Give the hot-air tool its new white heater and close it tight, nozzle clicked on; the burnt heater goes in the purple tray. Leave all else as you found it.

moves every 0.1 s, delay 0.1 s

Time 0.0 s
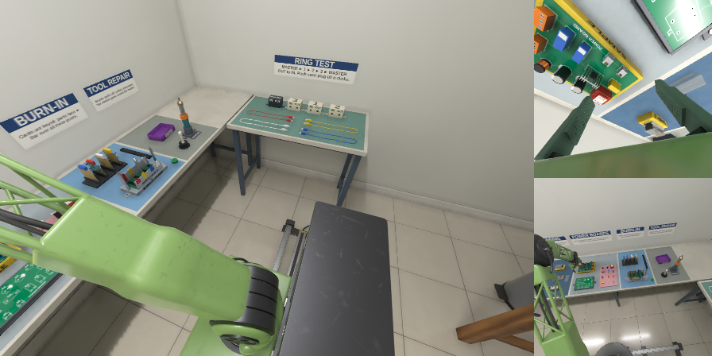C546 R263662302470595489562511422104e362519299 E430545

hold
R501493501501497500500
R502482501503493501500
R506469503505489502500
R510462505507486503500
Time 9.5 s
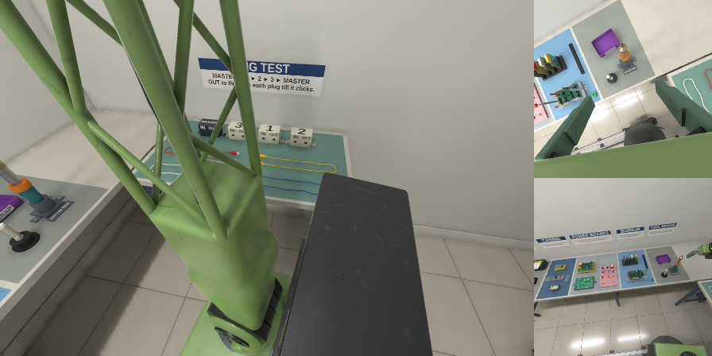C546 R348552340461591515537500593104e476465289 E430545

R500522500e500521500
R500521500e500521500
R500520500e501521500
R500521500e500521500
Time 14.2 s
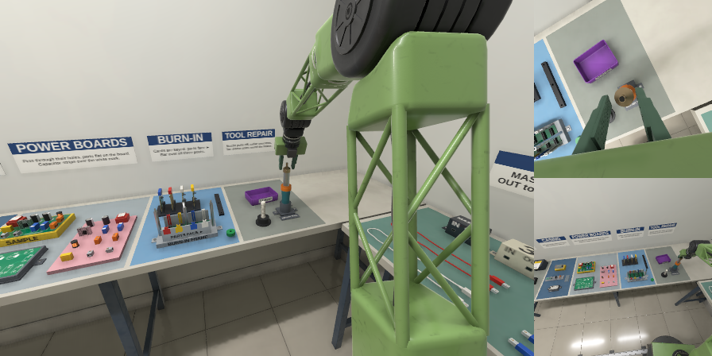C523 R520576454495590542599500511040e536483317 E490522

R500502501
R500500500
R500501500500500500460
hold
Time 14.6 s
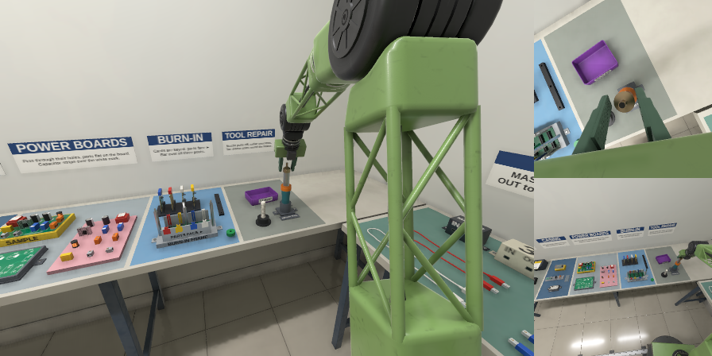C523 R520577455495590543599500511040e536483319 E490522

hold
hold
hold
hold
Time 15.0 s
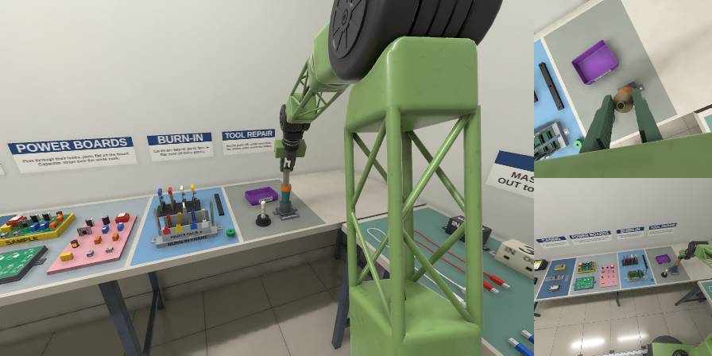C523 R520578454495590543599500511029e536483319 E490522

hold
hold
R500491500
R500483500
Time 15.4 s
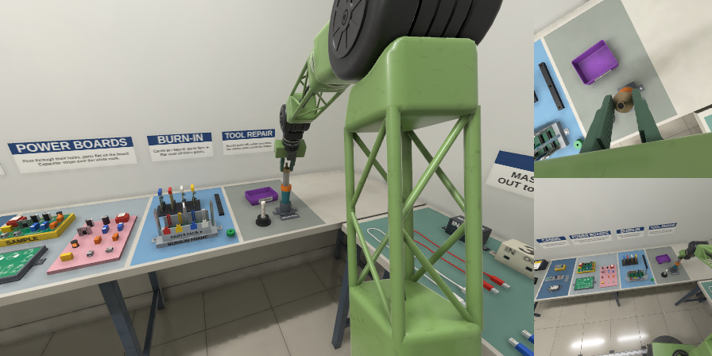C523 R520578454495590543599500511029e536483319 E490522

R500476496
R500479491
R500493479
R500509467500499500500
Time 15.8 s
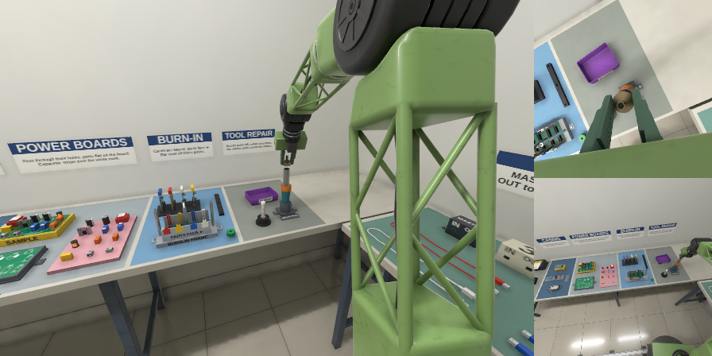C523 R520569452495590543599500511029e536482315 E490522

R500524462
R500536464
R500544470
R500548475
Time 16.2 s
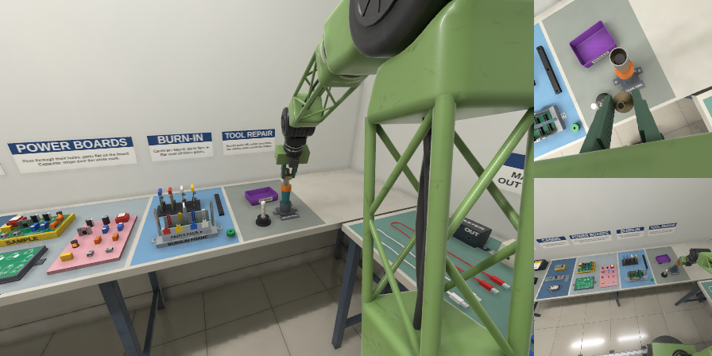C523 R520581437495590543599500512029e537479305 E490522

R500552482
R500553486499499500500
R500553491
R500551494
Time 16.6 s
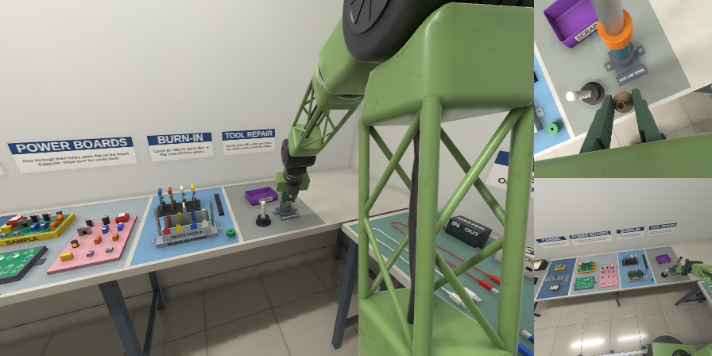C523 R520603429494590543599500513029e536479307 E490522

R500547497
R500539498
R500527499
R500517499
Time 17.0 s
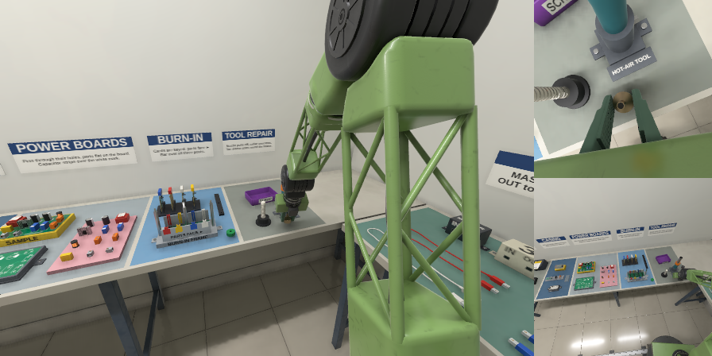C523 R520622428494590542599500513029e535483319 E490522

R500508500
hold
R500500500
hold
R500500500500500500512
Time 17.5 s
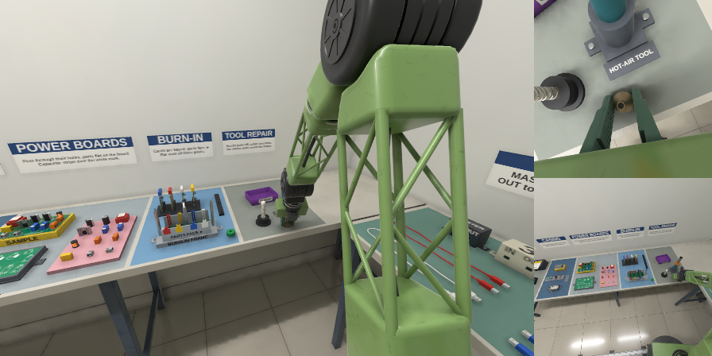C523 R520625428494590542599500513029e534484322 E490522

hold
hold
hold
hold
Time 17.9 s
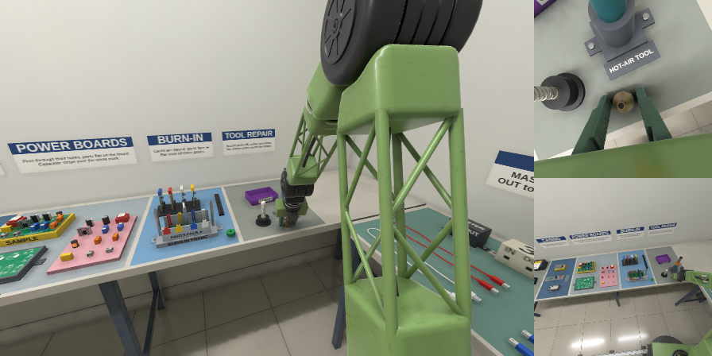C523 R520625428494590542599500513041e534484322 E490522

hold
R500490500499502501500
R500480500498505502500
R500471499496510504503
R500469500494514505504
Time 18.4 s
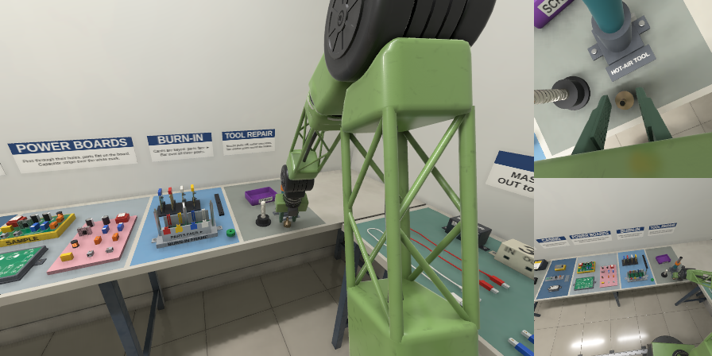C523 R520619428495591541600503508041e535483319 E490522

R500465501493516505500
R500465502493516505500
R500466504493516505500
R500466505493516505504
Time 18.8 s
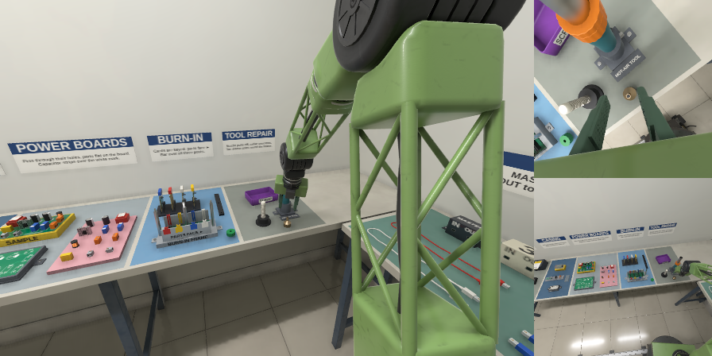C523 R520605429496594533598510484045e535481313 E490522

R500467507493516504500
R501467508493517503500
R500468510493517503500
R500468512493517503503
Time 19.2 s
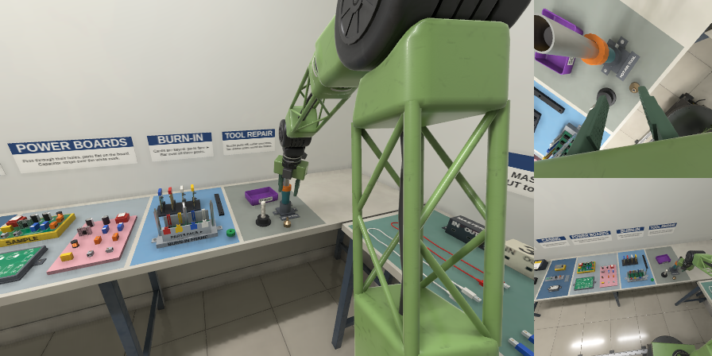C523 R520590431497597523590512459049e536481312 E490522

R500469514493516503500
R500471517494516502500
R500473520494517501500
R500477523493517501504
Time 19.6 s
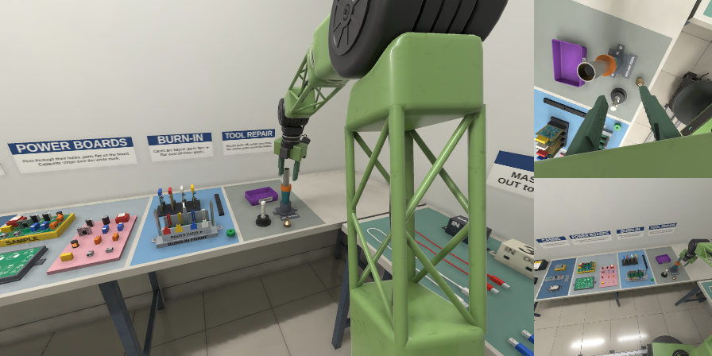C523 R520577438498599515577511437052e535482317 E490522

R500486527494517501500
R500496529494517501500
R500511524494516500500
R500525516494516500500
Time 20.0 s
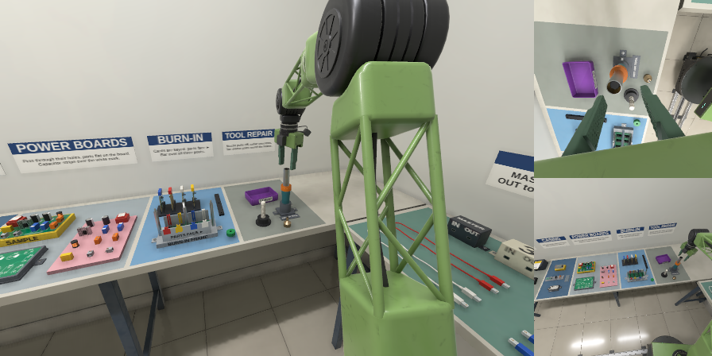C523 R520572449499600505559505419056e534487330 E490522

R500533507496516500500
R501535502498515500500
R500535500500515500500
R500535500500514500497
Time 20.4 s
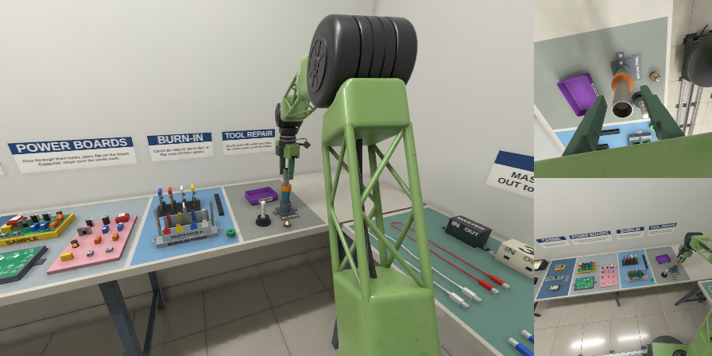C523 R520586452500600500539500408056e533492340 E490522

R500528500500511500500
R500519500500508500500
R500510500500505500500
R500504500
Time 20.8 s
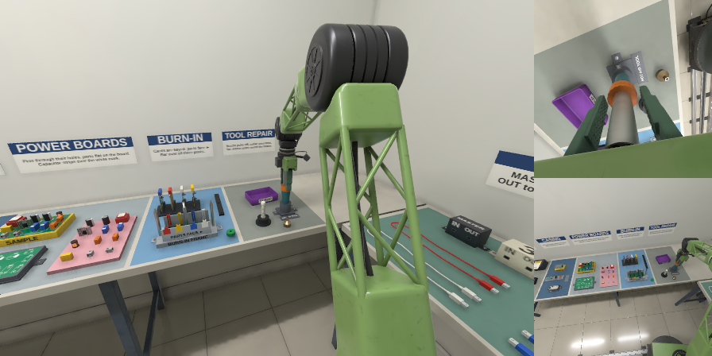C523 R520596452500600500524500403053e533494344 E490522

hold
R500500500500500500460
R500500500500500500460
R500500500500500500460
R500500500500500500460
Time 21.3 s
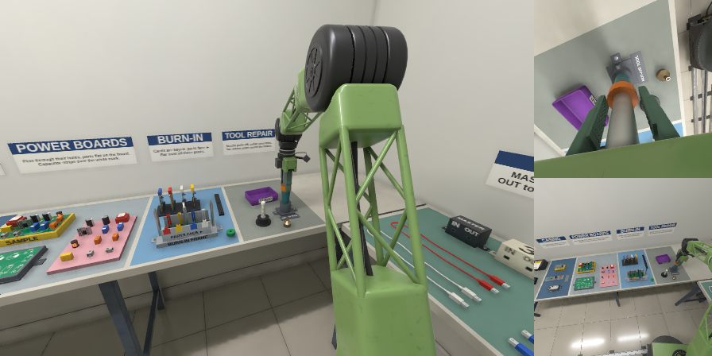C523 R520597452500600500523500403044e533494344 E490522

R500500500500500500490
R500500500500499500490
R500500500500499500490
R500500500500500500500
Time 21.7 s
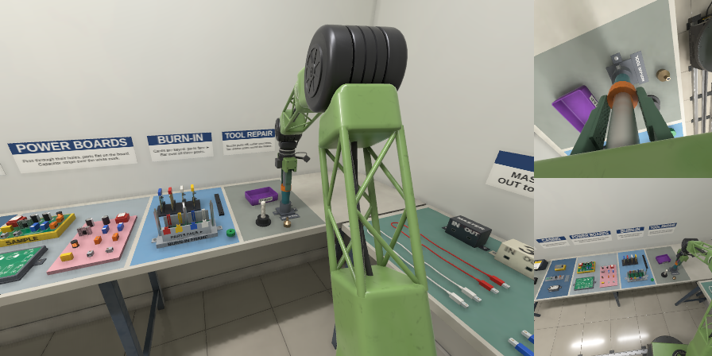C523 R520597452500600500523500403042e533494344 E490522

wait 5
R500500500500483500500
R500500500500466500500
R500500500500458500500
R500500500500458500500
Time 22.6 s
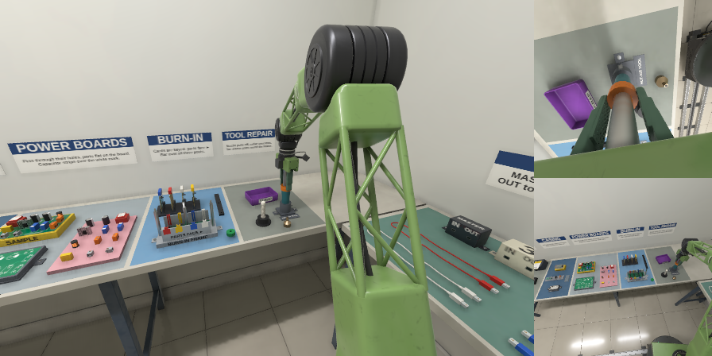C523 R520597452500600500545500411042e533494344 E490522

R500500500500458500500
R500500500500458500500
R500500501500459500500
R499500501500459500500
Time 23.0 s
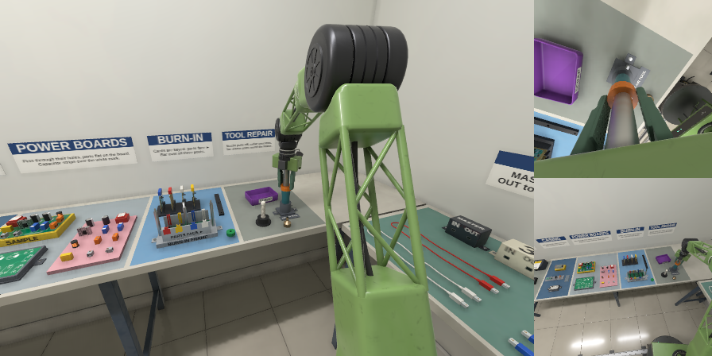C523 R520597452500600500589500454042e533494344 E490522

R499500501500459500500
R499500501500458500500
R499500501500458500500
R499500501500459500500
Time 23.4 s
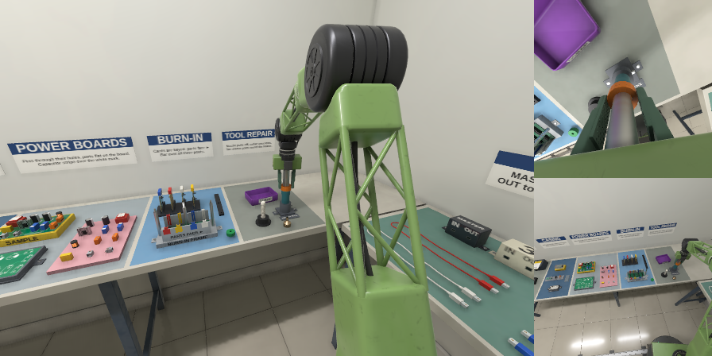C523 R521597452500600500599500513042e533494344 E490522

R499500501500459500500
R498500501500459500500
R498500501500458500500
R498500501500458501500
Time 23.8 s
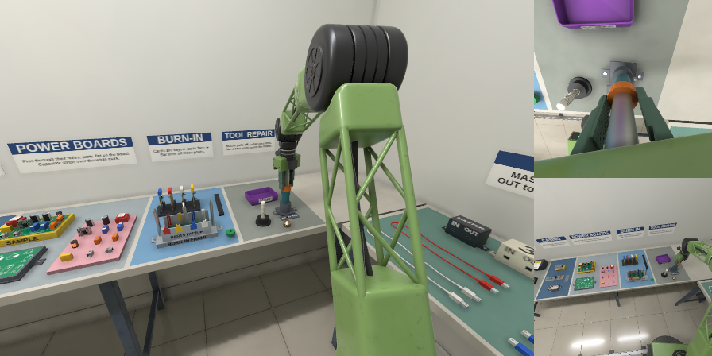C523 R521597452500600500574500567042e533494344 E490522

R498500500500459501500
R498500500500459500500
R497500500500458501500
R497500500500458501500
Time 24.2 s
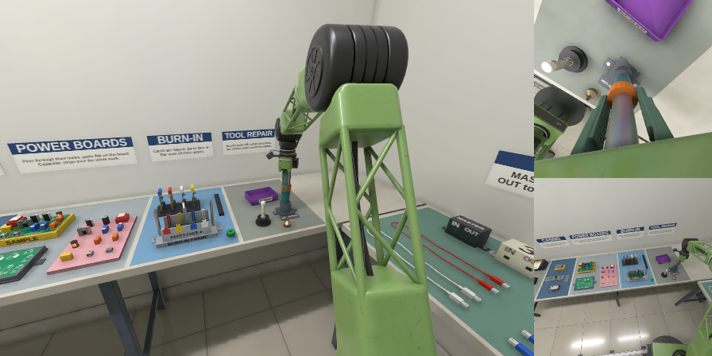C523 R521597452501600500522500598042e533494344 E490522

R497500499500459500500
R497500499500459500500
R497500499499459501500
R498500499499458501500
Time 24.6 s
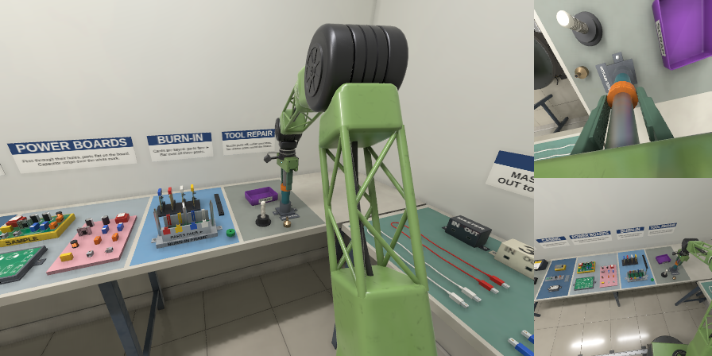C523 R521597452501600501462500592042e533494344 E490522

R498500499499458501500
R498500498499459500500
R498500498500459500500
R498500498499459500500
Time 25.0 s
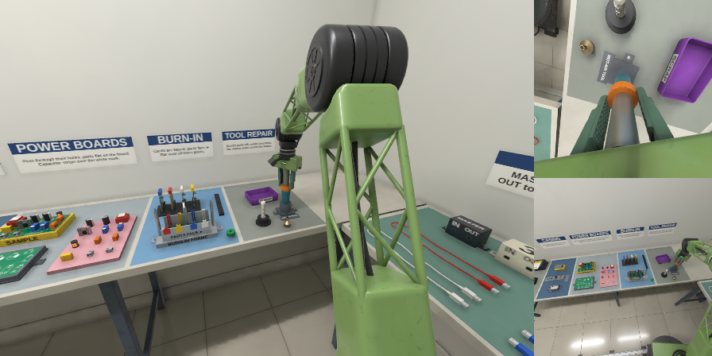C523 R521597452500600501416500554042e533494344 E490522

R498500498499466500500
R498500498499482500500
hold
hold
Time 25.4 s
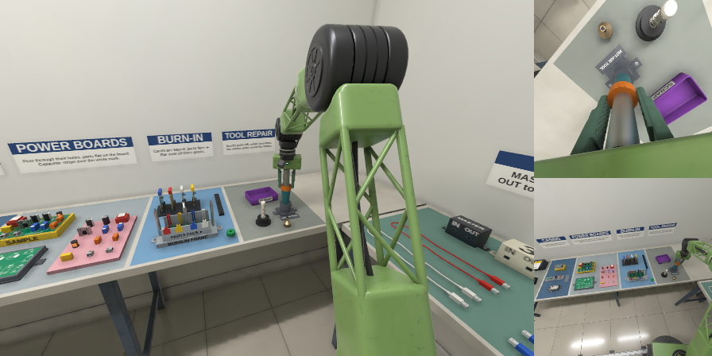C523 R521597452500600501401500510042e533494344 E490522

R500500500500500500500
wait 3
R499500500500500500510
R499500499500501500508
R499500498
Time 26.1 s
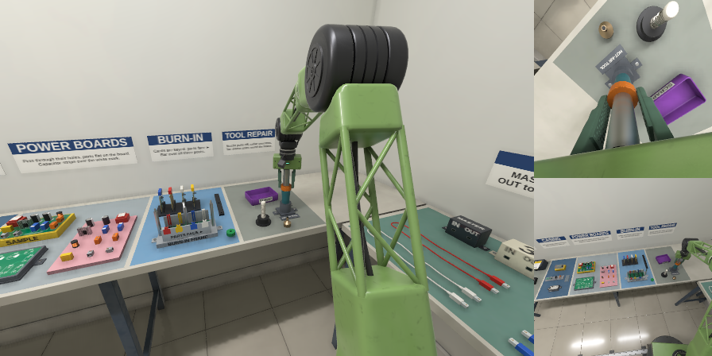C523 R521597452500600501400500509045e533494344 E490522

hold
R499500499
R499500500499512500500
R500500500499529500500
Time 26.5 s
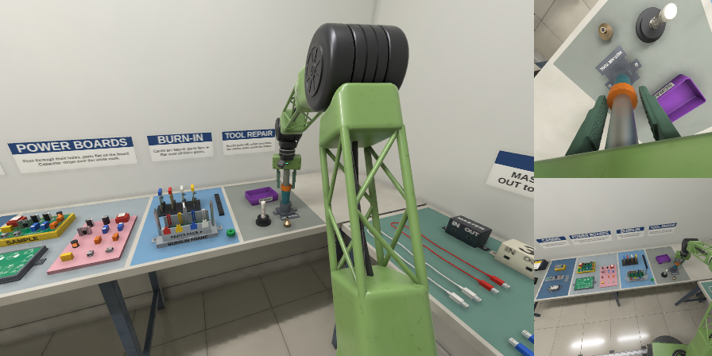C523 R520597452500600501401500510051e533494343 E490522

R500500500500539500500
R500499500500542500500
R500500500500542500500
R501501500500542500500
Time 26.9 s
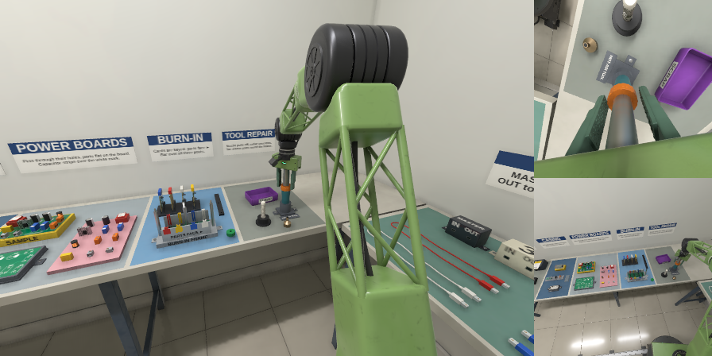C522 R520596452500600500418500557051e533494344 E490522

R500500500500541500500
R500500500500541500500
R500500500500542500500
R500499500500542500500
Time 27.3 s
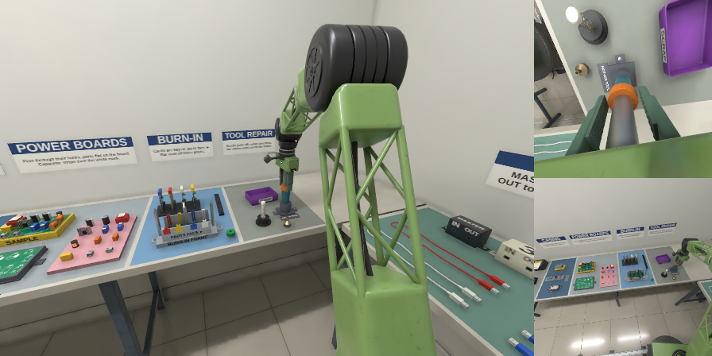C523 R520597452500600500466500594051e533494344 E490522

R500500500500542500500
R500500500500542500500
R500500500500542500500
R500501500500541500500
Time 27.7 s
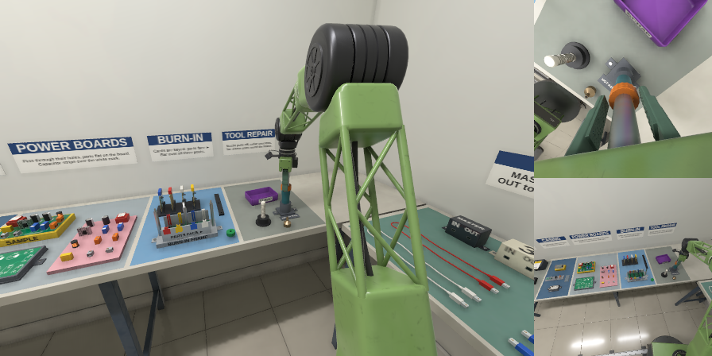C523 R520596452500600500527500596051e533494344 E490522

R500500500500541500500
R500500500500542500500
R500500500500542500500
R500500500500542500500
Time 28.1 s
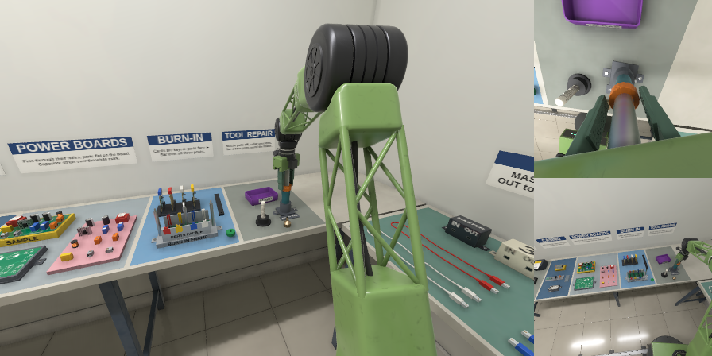C523 R520597452500600500578500563051e533494344 E490522

R500500500500542500500
R500500500500542500500
R500500500500542500500
R500500500500541500500
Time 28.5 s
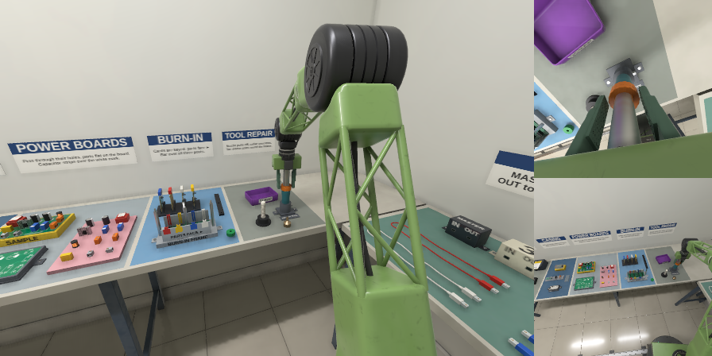C523 R520596452500600500600500505051e533494344 E490522

R500500500500541500500
R500500500500542500500
R500500500500542500500
R500500500500542500500
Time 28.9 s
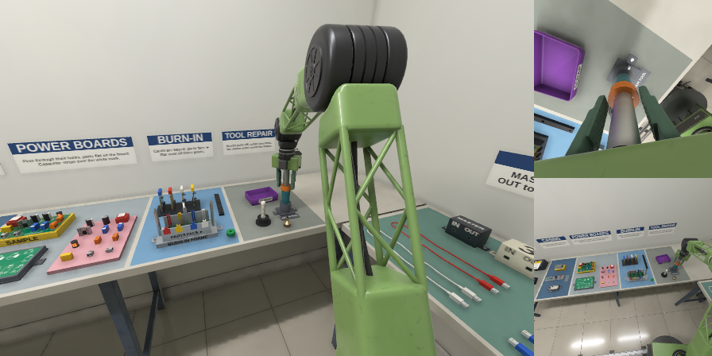C523 R520597452500600500585500447051e533494344 E490522

R500500500500542500500
R500500500500542500500
R500500500501541500500
R500500500501541500500
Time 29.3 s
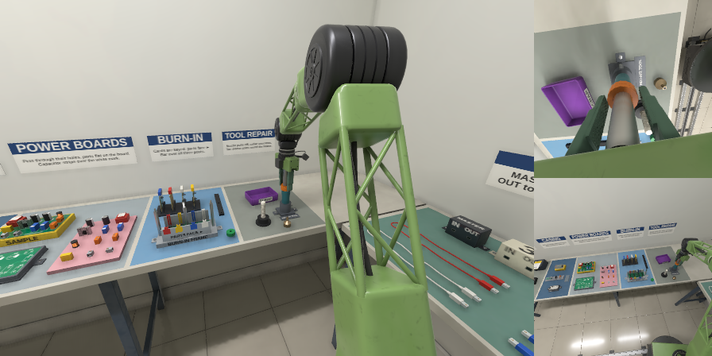C523 R520596452500600500538500407051e533494344 E490522

R500500500500542500500
R500500500500542500500
R500500500500542500500
R500499500500542500500
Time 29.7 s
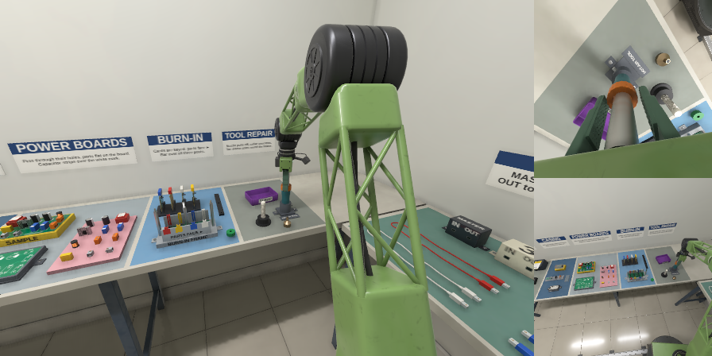C523 R520597452500600500477500403051e533494344 E490522

R500501500500542500500
R500500500500541500500
R500500500500541500500
R500500500500540500500
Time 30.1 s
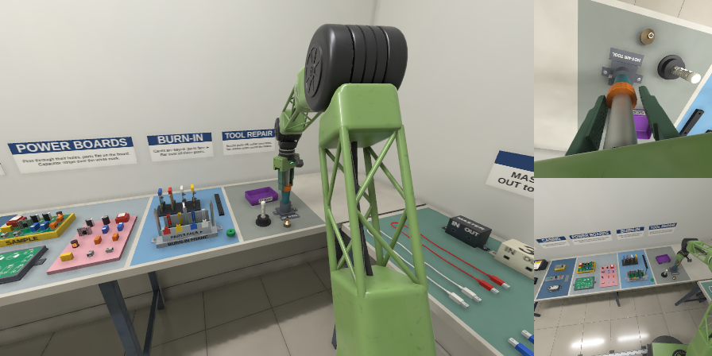C523 R520596452500600500425500434051e533494344 E490522

R500500500500527500500
R500500500
hold
R500500500500500500460
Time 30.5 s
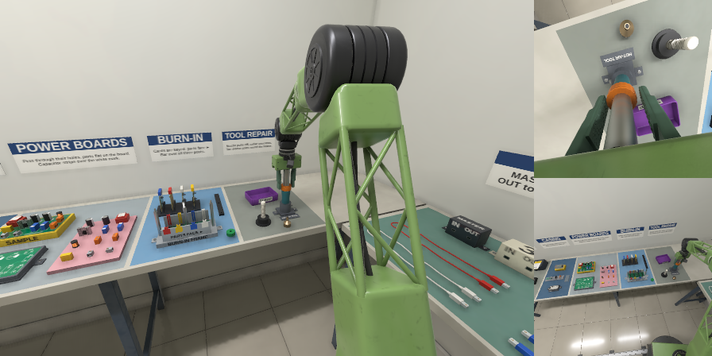C523 R520597452500600500405500468051e533494344 E490522

R500500500500500500460
R500500500500500500460
R499499499500500500490
R499499499500499500490
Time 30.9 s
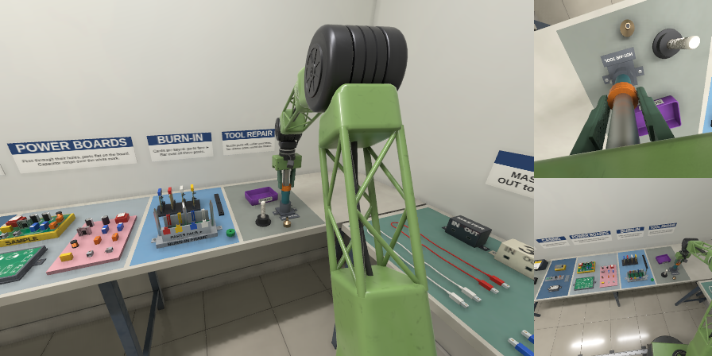C523 R520597452500600500405500468043e533494344 E490522

R499499499500499500490
R499499499500498500500
R498499499500485500500
R498499499500468500500
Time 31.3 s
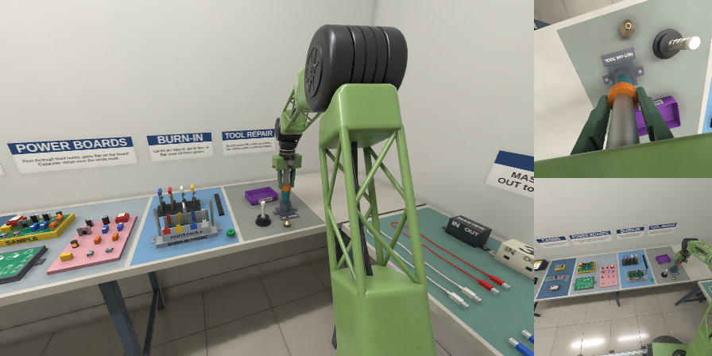C523 R521597452500600500406500467042e533494344 E490522

R498499499500459500500
R499499499500458500500
R499499499500458500500
R498499499500457500500
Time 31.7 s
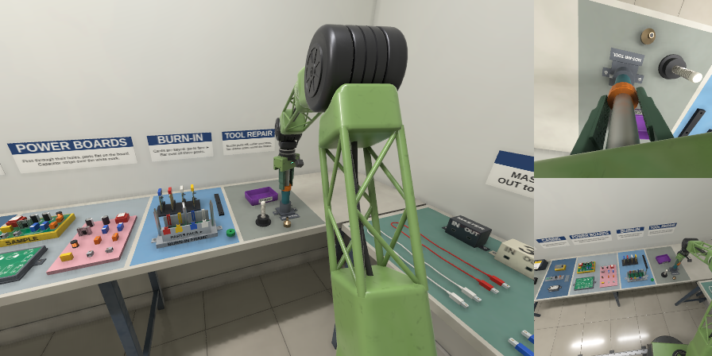C523 R521597452500600500435500424042e533494344 E490522

R498499499500457500500
R498499499500457500500
R498499499500457501500
R498499499500457501500
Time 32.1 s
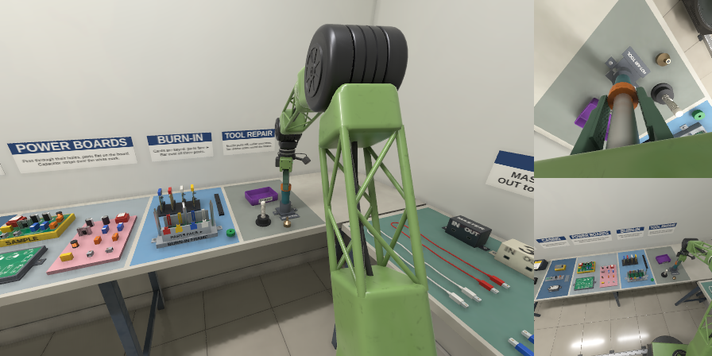C523 R521597452500600500491500400042e533494344 E490522

R498499499500457500500
R498499499500458500500
R498499499500458500500
R498499499500457501500
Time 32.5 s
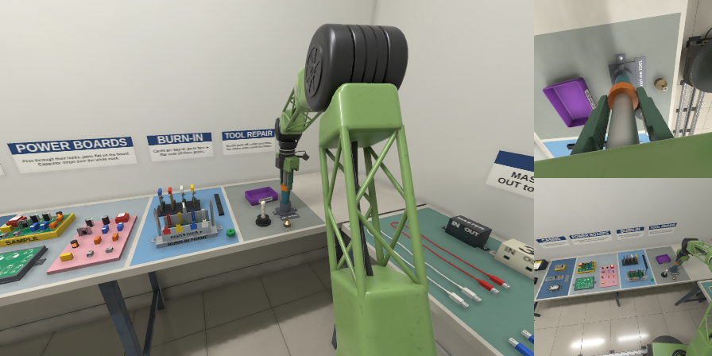C523 R521597452501600500550500414042e533494344 E490522

R498499499499457501500
R498499499499457500500
R498499499500457500500
R498499499500457500500
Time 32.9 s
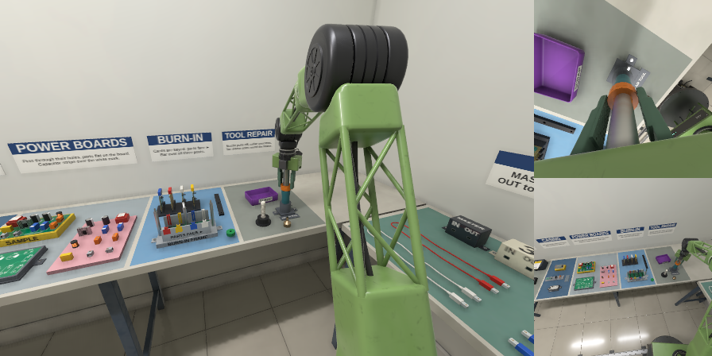C523 R521597452500600500591500459042e533494344 E490522

R498499499500457500500
R498499499500458500500
R498499499499458500500
R498499499500457500500
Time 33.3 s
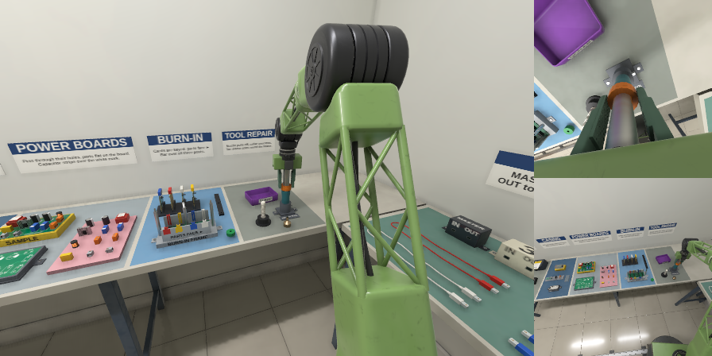C523 R521596452500600501598500519042e533494344 E490522

R498499499500457500500
R498499499500457500500
R498499499500457500500
R498499499500457500500
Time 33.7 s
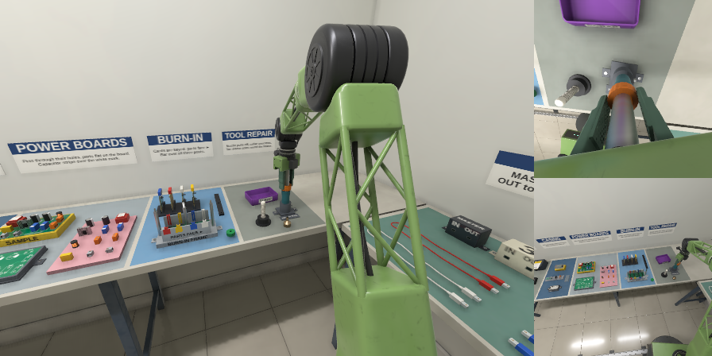C523 R521596452500600500568500573042e533494344 E490522

R498499499500457500500
R498499499500458500500
R498499499500458500500
R498499499500457500500
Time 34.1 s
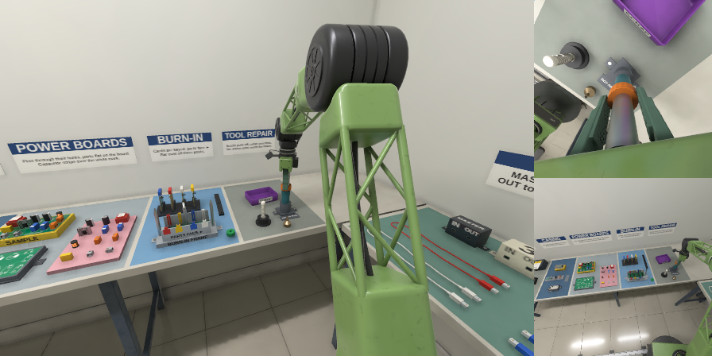C523 R521596452500600500514500599042e533494344 E490522

R498499499500457500500
R498499499500457500500
R498499499500457500500
R498499499500457500500
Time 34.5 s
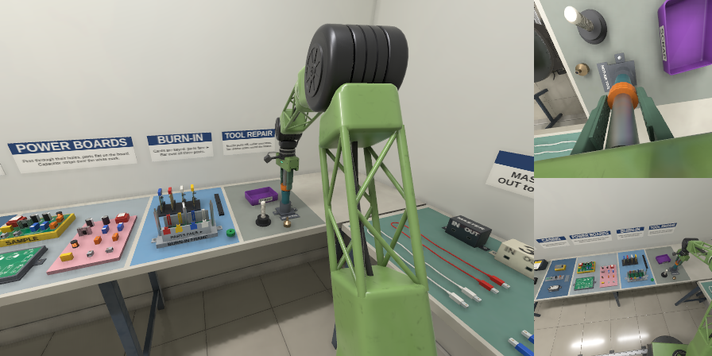C523 R521596452500600500454500589042e533494344 E490522

R498499499500458500500
R498499499500458500500
R498499499500457500500
R498499499500461500500
